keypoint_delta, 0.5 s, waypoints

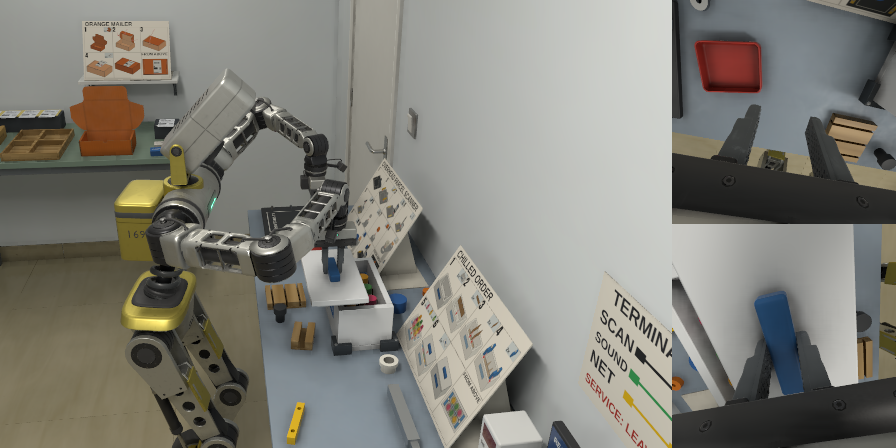R 12 824 1446, 0 100 -1, -99 0 -16, 25. L -42 823 1792, 1 100 -1, 17 -1 -98, 46. Base. Camera 1019, 1 44 90, 100 -3 0

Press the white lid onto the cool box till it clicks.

R500500501476500496525500504 L493500524499501502499500502 B500500500
